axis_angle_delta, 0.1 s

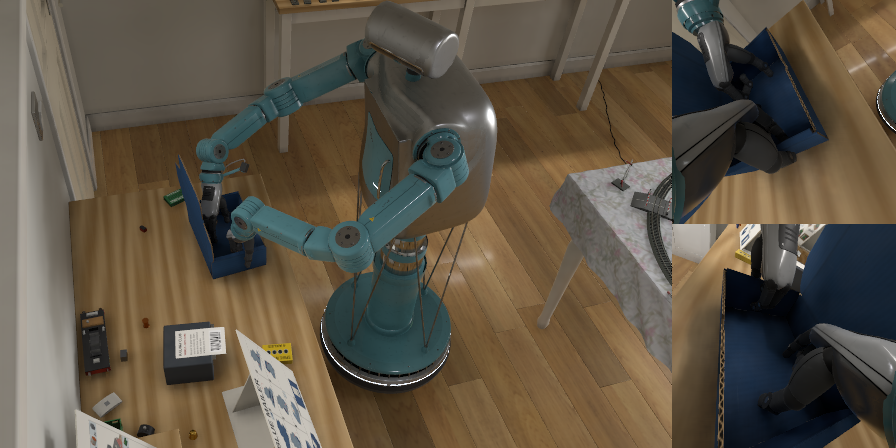R 565 -32 16, -18 11 -98, 54 84 0, 46, tips 17 5 124, 16 89 125, 6 43 73. L 523 114 32, -9 27 -96, -36 89 29, 2, tips 13 -36 124, 17 -59 123, 6 -48 66. Base. Camera 744 1348 1453, -25 -66 -71, -96 29 7

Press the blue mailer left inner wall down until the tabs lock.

right position: -0.3 -0.4 -2.1; rotation: 0.79 0.61 -0.06 0.4; gripper: 4.4; thumb: -0.2 0.2 0.0; index: -0.1 -0.1 0.0; middle: 0.0 0.0 0.0
left position: 0.2 0.1 -1.2; rotation: -0.23 0.88 0.41 0.6; gripper: 0.0; thumb: 0.6 -2.8 -1.2; index: 0.2 1.5 -0.6; middle: 0.0 0.1 -0.1
base: 0.0 0.0 0.0
